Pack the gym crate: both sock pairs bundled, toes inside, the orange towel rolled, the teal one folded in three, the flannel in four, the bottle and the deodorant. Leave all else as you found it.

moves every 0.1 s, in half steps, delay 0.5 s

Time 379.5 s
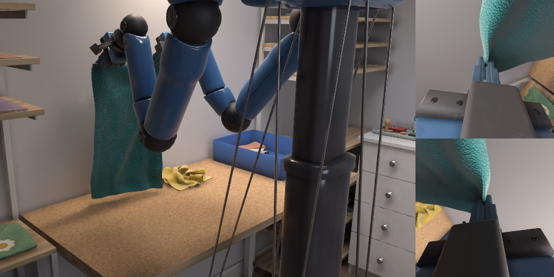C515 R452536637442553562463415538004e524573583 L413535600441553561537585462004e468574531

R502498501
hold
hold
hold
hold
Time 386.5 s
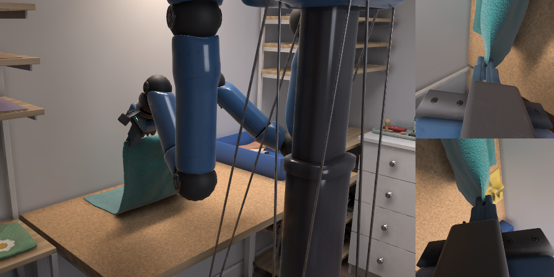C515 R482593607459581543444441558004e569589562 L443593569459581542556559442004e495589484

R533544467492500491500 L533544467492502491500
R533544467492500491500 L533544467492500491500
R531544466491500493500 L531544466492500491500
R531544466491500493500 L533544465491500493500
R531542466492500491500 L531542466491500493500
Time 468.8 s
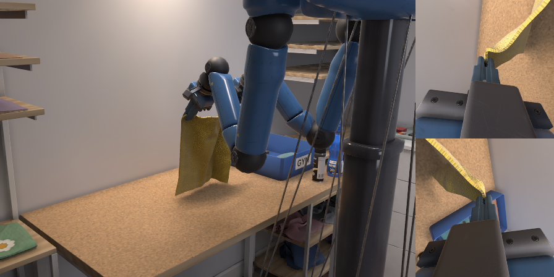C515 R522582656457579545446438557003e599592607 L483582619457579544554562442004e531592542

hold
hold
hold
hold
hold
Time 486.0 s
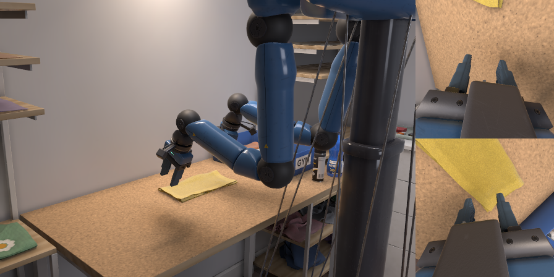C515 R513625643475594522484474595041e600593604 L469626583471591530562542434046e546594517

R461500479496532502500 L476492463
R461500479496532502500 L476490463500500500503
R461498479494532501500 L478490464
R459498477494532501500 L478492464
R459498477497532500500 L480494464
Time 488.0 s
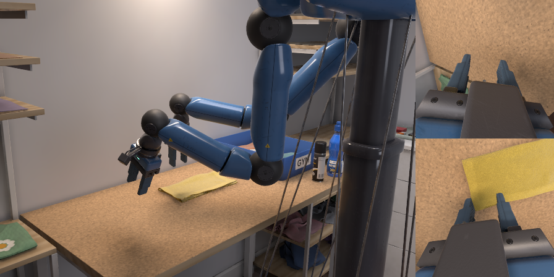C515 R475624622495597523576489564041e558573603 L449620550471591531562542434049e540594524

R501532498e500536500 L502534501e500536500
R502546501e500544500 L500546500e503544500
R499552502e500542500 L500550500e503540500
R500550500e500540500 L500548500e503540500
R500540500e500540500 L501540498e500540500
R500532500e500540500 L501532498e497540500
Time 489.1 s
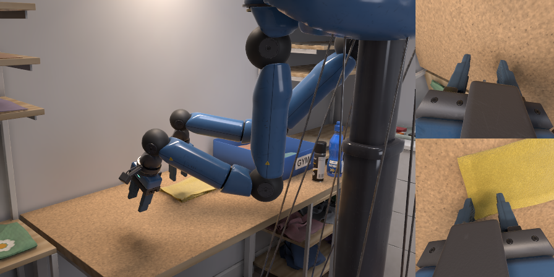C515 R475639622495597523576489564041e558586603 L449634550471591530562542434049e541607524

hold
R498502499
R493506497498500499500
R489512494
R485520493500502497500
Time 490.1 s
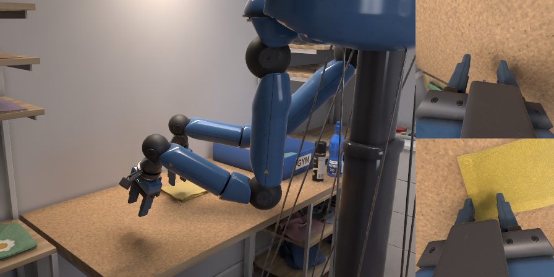C515 R474643622495597522576489564041e556589603 L449637550471591530562542434049e540612524

R498520499
R500512500
hold
R500502500
hold
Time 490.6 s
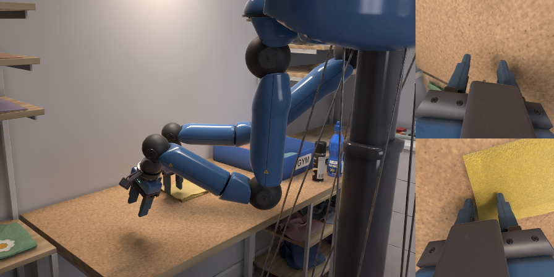C515 R471651620499598521577487562041e551584603 L449637550471591530562542434049e540612524

hold
R502500501503500500495
R503500503504500498500
R503500503504500495500
R503500503504500495500
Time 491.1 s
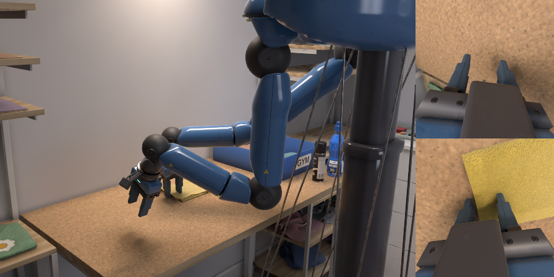C515 R470654620500598521577487562041e549582603 L449637550471591530562542434049e540612524

R503500503505500497495
R503500503504500495500
R503500503504500495495
R503500503504500495500
R505498504504500495495
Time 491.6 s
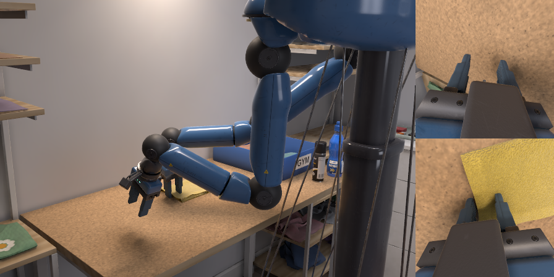C515 R471654620501597523577484562036e548581602 L449637550471591530562542434049e540612524

R505500504504500495500
R505500504503500497495
R505500504503502497500
R505500504503502497495
R502500501501500498500
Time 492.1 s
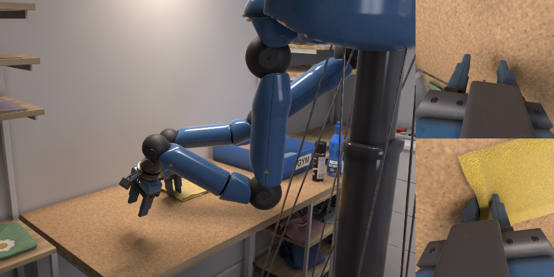C515 R471654621505596527576479561026e546579602 L449637550471591530562542434049e540612524

R502502501500500500495
hold
hold
hold
R503490505496498502496
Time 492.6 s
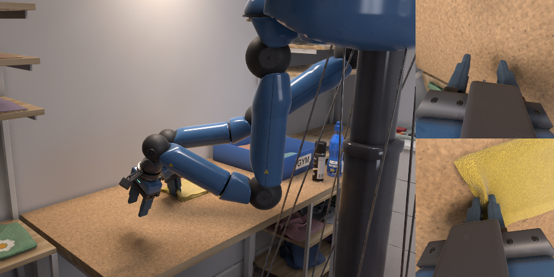C515 R473654622509595530576474560015e544577601 L449637550471591530562542434049e540612524

R507478508491496505500
R512466514487496510497
R516454515483496512500
R519448518484496513500
R521446519486498514500
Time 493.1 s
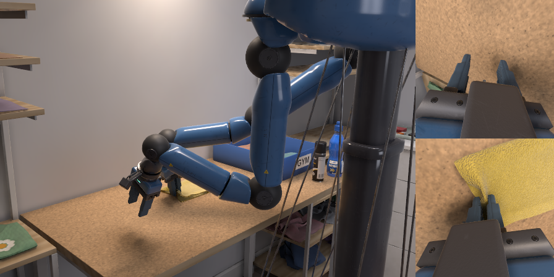C515 R473653622509595529576475560011e545577601 L449637550471591530562542434049e540612524

R522446520486500514497
R522450520489500514500
R525456523489500514500
R527462527486500514505
R529468528485500516500
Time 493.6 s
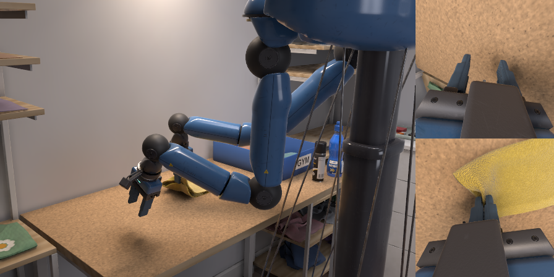C515 R476642626498599517575491565006e556588606 L449637550471591530562542434049e540612524

R532474531485500519500
R535478533485500519500
R536480534485500516500
R531486528487500513500
R524492522491500511500
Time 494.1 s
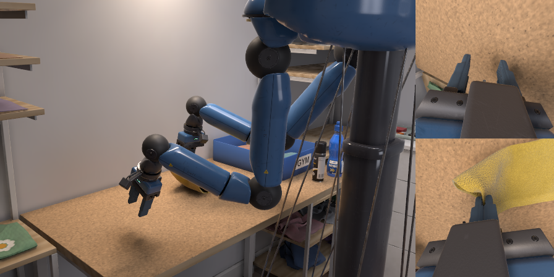C515 R483630632484599505575509565005e566596611 L449637550471591531562542434049e540612524

R511496512
hold
hold
hold
hold
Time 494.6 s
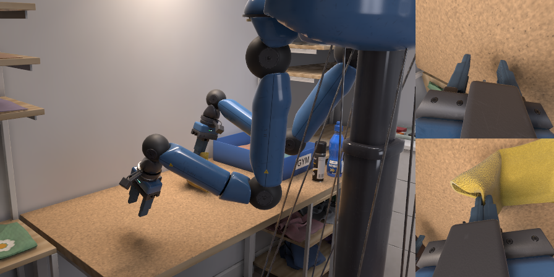C515 R492625641469595492573529563005e576601616 L449637550471591530562542434049e540612524

hold
hold
hold
hold
R500498500499500502500
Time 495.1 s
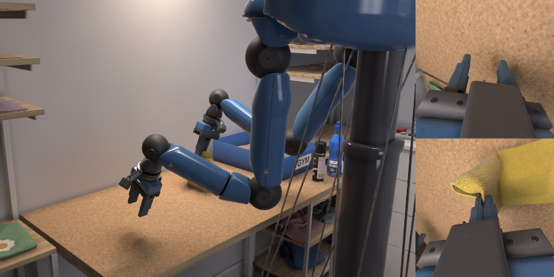C515 R493624642468594491572530562005e578602616 L449637550471591530562542434049e540612524

hold
R502500501
hold
R508500506497500503500
R516500513495500506500
R524504522491500511500
R530506529487502513500
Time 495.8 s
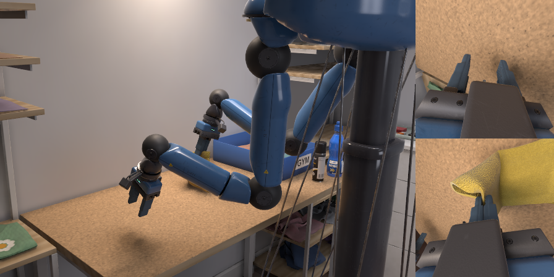C515 R493624642467594491572531562005e578602616 L449637550471591530562542434049e540612524

R533510532486502514500
R532512531489500514500
R531516528490500512500
R530520527490500512500
R528526525490500512500
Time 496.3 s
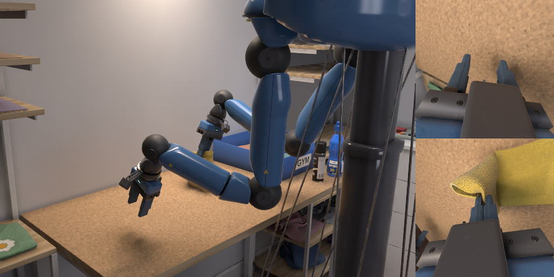C515 R496625644463592487570536561005e582603617 L449637550471591531562542434049e540612524

R527530527490500512500
R526532526490500512500
R525532523491500511500
R525534523492500509500
R522534520492500509500
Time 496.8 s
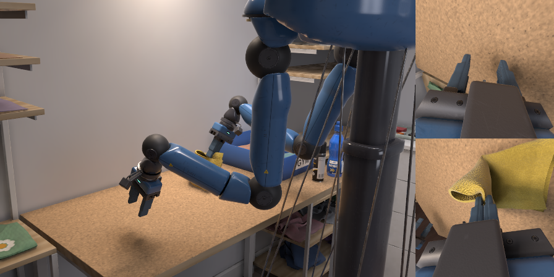C515 R505629653452585478565552556005e591606619 L449637550471591530562542434049e540612524

R517530517494500508500
R513522513496502505500
R508512506497500503500
R502504501499500502500
hold
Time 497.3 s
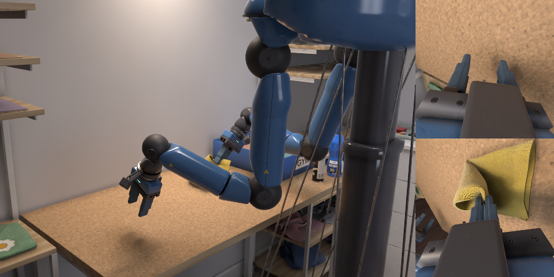C515 R512638659443577470559563551005e598608619 L449637550471591530562542434049e540612524

hold
hold
R502500501497504497500
R502500501492508494500
R502502501488512490500
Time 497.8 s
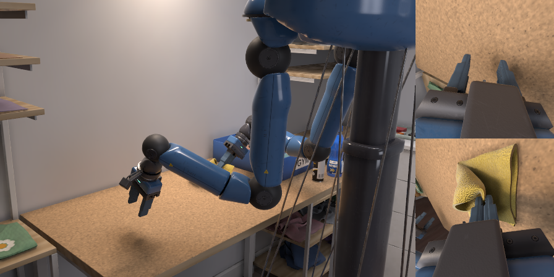C515 R515643662440573468556567548005e600608619 L449637550471591530562542434049e540612524

R502502501486516489500
R503502503484518487500
R503502503486518486500
R503502503486518486500
R503502503486518486500
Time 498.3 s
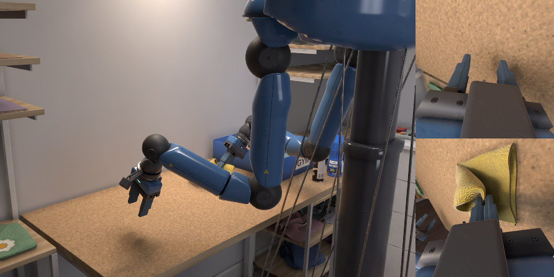C515 R515643662441574468559567545005e599608619 L449637550471591530562542434049e540612524

R503502503484518487500
R503502503484518487500
R503502503486518486500
R503502503486518486500
R503502503488514490500
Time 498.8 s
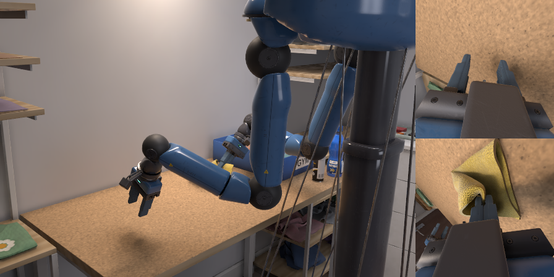C515 R515644663445576467573564525005e598607621 L449637550471591530562542434049e540612524

R502500501491510492500
hold
R501500498
hold
hold
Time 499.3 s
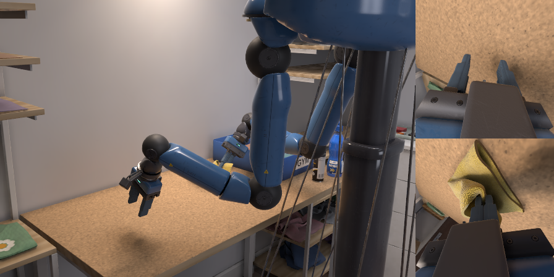C515 R516644664449578465583556503005e597606623 L449637550471591530562542434049e540612524

hold
hold
R502502501503498497500
R503506505507496495500
R505510507512492494500
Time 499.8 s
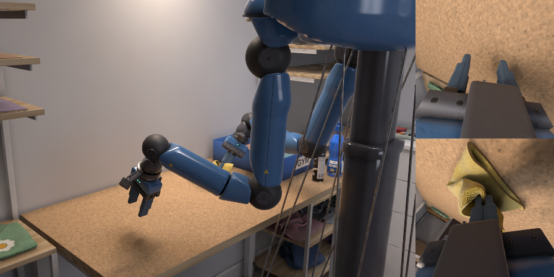C515 R516645664450579464585553497005e596606623 L449637550471591530562542434049e540612524

R507512508516488493500
R507512508518488491500
R507510508518488491500
R507508508515490494500
R505506504511492496500
hold
R502500501
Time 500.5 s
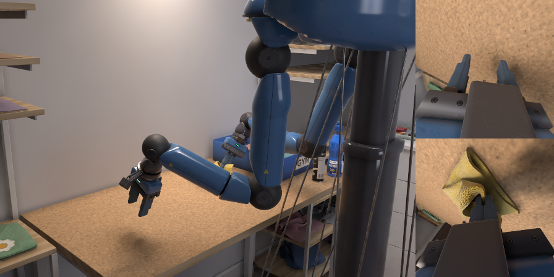C515 R518647665455583468587549507005e595606623 L449637550471591530562542434049e540612524

hold
hold
R500500500501500498510
R497500500501500498518
R496498502
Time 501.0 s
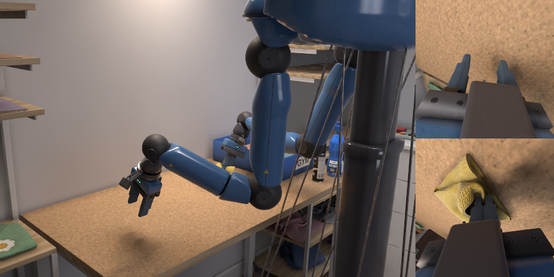C515 R519649667462589474588543519005e595606623 L449637550471591530562542434049e540612524

R497498503502498501525
hold
R499500502
hold
hold
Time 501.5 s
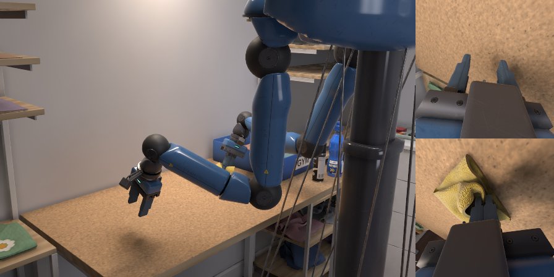C515 R519649667462589475588543519005e594606623 L449637550471591530562542434049e540612524

hold
hold
hold
hold
R497498503
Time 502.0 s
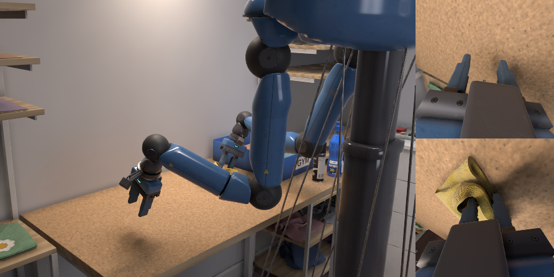C515 R518649667462589475588543520030e594606623 L449637550471591530562542434049e540612524

R495498506500500500503
R491498511
R489498514498500499504
R490498512
R492498509
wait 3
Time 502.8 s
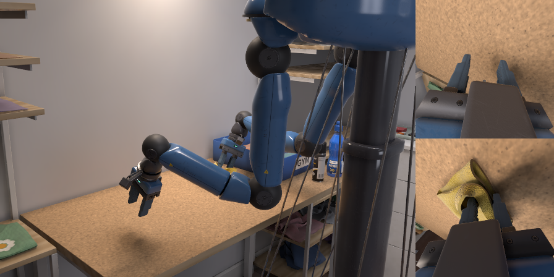C515 R517649669462589475588543520030e593605625 L449637550471591530562542434049e540612524

R495500503502498501500
R491502508502494504500
R487502513503492505500
R486504514503488505500
R483504515505486507500
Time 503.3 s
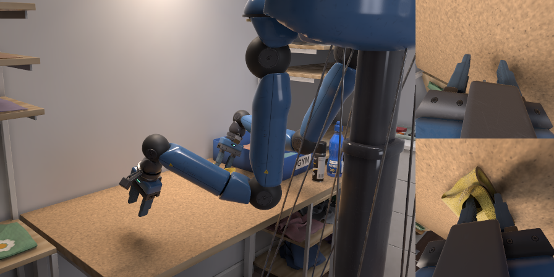C515 R515648671463589474588543520034e591604627 L449637550471591530562542434049e540612524

R483504517504488508500
R487504513503490505500
R490502510502494504500
R495500503502496501500
hold
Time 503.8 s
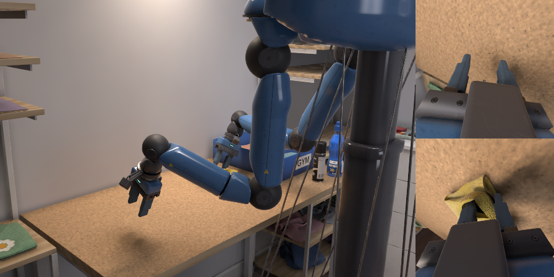C515 R512649673461588473585546528034e589602629 L449637550471591530562542434049e540612524

R500498500
hold
hold
R504500498503496503500
R508502496506490502500
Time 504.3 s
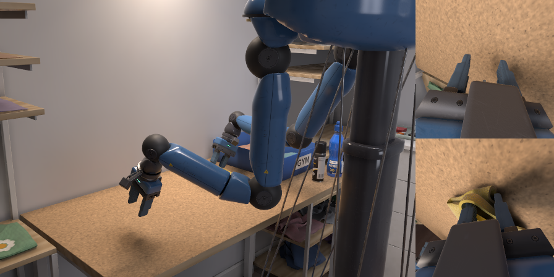C515 R509650676460587473581548535034e586600632 L449637550471591530562542434049e540612524

R512502492509482502500
R514502488512478502500
R516502490514476501500
R516502490516476503500
R513502490512480502500
R509502495507486501500
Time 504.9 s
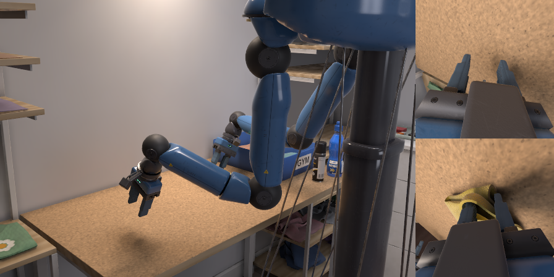C515 R511650676460588473578548540034e587600632 L449637550471591530562542434049e540612524

R504500498
hold
R501500498500500500500
hold
R500498500500500500495
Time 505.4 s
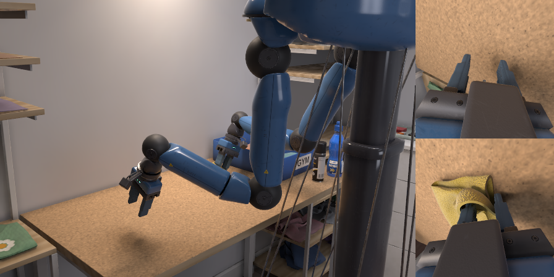C515 R514651673464590476567543561034e589603628 L449637550471591530562542434049e540612524

hold
R500500500
R502500501499500502500
R503500500
R503500500499498502495
hold
